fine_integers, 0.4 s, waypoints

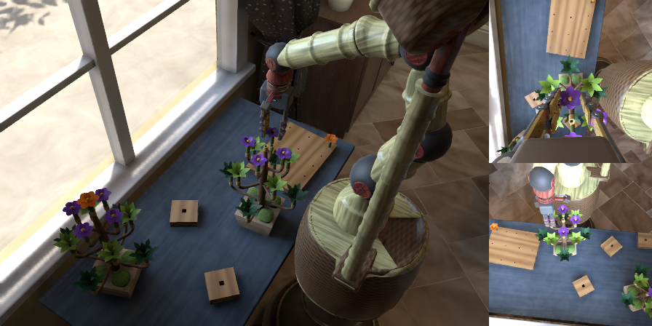R 382 -47 417, 0 1 -100, -98 -18 0, 41. Base. Camera -84 839 1390, 36 -56 -75, -82 -56 3
38184,-4662,41666,-24092,20116,76,4053,0,0,0

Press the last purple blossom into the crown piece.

38137,-4722,40794,-24091,20117,83,2937,1,6,0
